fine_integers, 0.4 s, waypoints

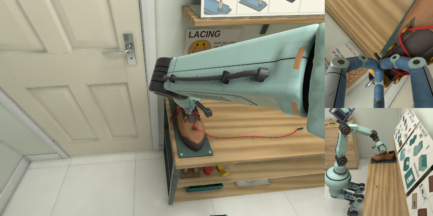R 482 48 941, 50 -48 -72, 14 87 -48, 5, tips 0 -10 132, 9 6 133, -9 5 132. Base. Head -5 46. Camera 91 203 1305, 70 -6 -72, -8 -100 0
48178,4788,94071,-15,25010,-7005,506,0,-1038,13239,922,556,13284,-889,547,13247,0,0,0,-822,7988

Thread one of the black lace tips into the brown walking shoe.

48180,4794,94068,-16,25011,-7003,1112,0,-1355,13242,1091,645,13289,-1232,741,13266,12,1,0,-847,7988
